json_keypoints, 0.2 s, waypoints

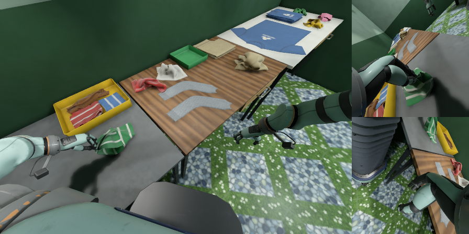R 422 -209 853, 0 -24 -97, 2 97 -24, 53, tips 13 7 104, 18 72 106, 3 72 105. L 231 400 901, 13 -14 -98, -83 53 -18, 0, tips 11 -35 105, 18 -39 105, 3 -39 105. Base. Head 14 49. Camera 119 20 1383, 56 16 -81, 25 -97 -2
{"right": {"points": [422.8, -180.4, 969.9, 421.7, -244.5, 862.1, 422.8, -173.8, 844.7], "thumb": [12.5, 6.6, 104.3], "index": [17.7, 71.9, 105.5], "middle": [3.2, 72.1, 105.1]}, "left": {"points": [215.9, 416.7, 1018.6, 223.2, 405.2, 899.0, 239.7, 394.6, 902.7], "thumb": [11.2, -35.0, 104.6], "index": [18.0, -39.2, 104.5], "middle": [2.9, -38.8, 104.8]}, "base": [0.0, 0.0, 0.000], "head": [0.250, 0.848]}

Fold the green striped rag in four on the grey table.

{"right": {"points": [422.8, -180.5, 970.0, 421.8, -244.6, 862.2, 423.0, -173.7, 844.8], "thumb": [12.6, 6.5, 104.3], "index": [17.7, 72.4, 105.4], "middle": [3.3, 72.3, 105.2]}, "left": {"points": [197.4, 430.7, 1014.3, 207.4, 415.5, 895.2, 223.8, 404.9, 899.7], "thumb": [16.5, -63.1, 90.1], "index": [14.7, -21.7, 94.3], "middle": [4.6, -30.0, 99.7]}, "head": [0.248, 0.848]}
